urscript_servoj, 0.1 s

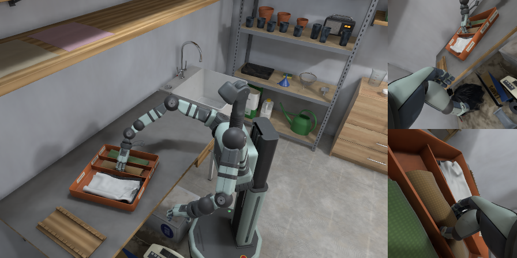R joints 116 19 25 70 -6 -33 -82, 638 -141 883, 19 -5 -98, 30 96 1, 36, tips 12 15 104, 17 64 105, 4 63 104, -11 65 102. L joints 168 3 -59 133 -57 -20 -57, 366 327 1018, 9 -5 -99, -88 47 -10, 60, tips 12 -3 104, 18 -75 105, 3 -76 105, -11 -76 102. Torso joints 665. Base. Camera 441 990 2039, -14 -77 -62, -99 15 3
servoj([2.0321, 0.3344, 0.4341, 1.2157, -0.1091, -0.5770, -1.4357]) # right
rq_move(142) # right
set_thumb([0.012, 0.015, 0.104]) # right
set_index([0.017, 0.064, 0.105]) # right
set_middle([0.004, 0.063, 0.104]) # right
set_ring([-0.011, 0.065, 0.102]) # right
servoj([2.9282, 0.0529, -1.0262, 2.3293, -0.9914, -0.3537, -0.9900]) # left
rq_move(67) # left
set_thumb([0.012, -0.003, 0.104]) # left
set_index([0.018, -0.075, 0.105]) # left
set_middle([0.003, -0.076, 0.105]) # left
set_ring([-0.011, -0.076, 0.102]) # left
set_torso([0.665])
set_base([0.000, 0.000, 0.0000])

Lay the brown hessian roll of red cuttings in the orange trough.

servoj([2.0417, 0.3282, 0.4363, 1.2110, -0.1053, -0.5879, -1.4285]) # right
rq_move(105) # right
set_thumb([0.013, 0.010, 0.104]) # right
set_index([0.017, 0.065, 0.105]) # right
set_middle([0.004, 0.074, 0.105]) # right
set_ring([-0.010, 0.067, 0.102]) # right
servoj([2.9272, 0.0547, -1.0260, 2.3276, -0.9915, -0.3537, -0.9898]) # left
rq_move(65) # left
set_index([0.018, -0.076, 0.105]) # left
set_base([0.000, 0.000, -0.0002])
